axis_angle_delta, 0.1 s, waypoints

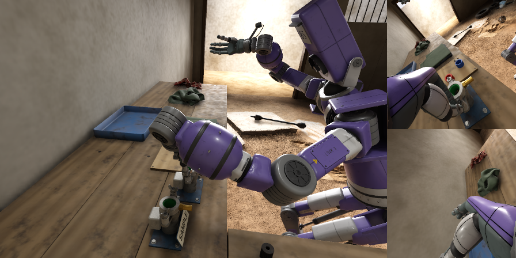R 609 -202 453, 89 44 15, 46 -80 -39, 96, tips 15 -12 123, 21 106 124, 4 106 125, -13 107 122. L 544 358 116, 0 0 -100, -14 99 0, 0, tips 25 -33 125, 17 -48 124, 7 -45 62, -10 -43 56. Base. Camera 342 880 520, 29 -86 -43, -94 -33 3

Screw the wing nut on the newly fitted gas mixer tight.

right position: 0.0 0.0 0.0
left position: 0.0 -0.1 0.0; rotation: 0.86 0.51 -0.07 0.4; gripper: 0.0; thumb: -0.1 -0.1 -0.1; index: 0.0 -0.2 0.0; middle: 0.0 0.0 0.1; ring: 0.0 0.0 0.0
base: 0.0 -0.1 0.0
